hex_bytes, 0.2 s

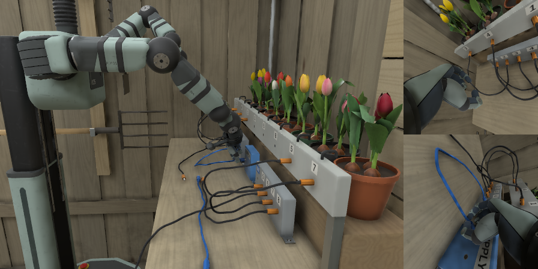R 127 355 946, 35 94 4, -9 0 100, 0, tips 15 29 90, 18 45 92, 6 36 62, -9 33 55. L -14 167 1224, 0 100 0, -73 0 -68, 12, tips 14 -22 90, 14 -57 91, 6 -37 63, -8 -34 55. Base. Camera 1198, 0 26 97, 100 1 0

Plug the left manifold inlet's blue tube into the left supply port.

7C37E87F5800800800FE481588F7958177777888008007E68008007E6800800800800800800D94800800800800800800800800800800800800800800800
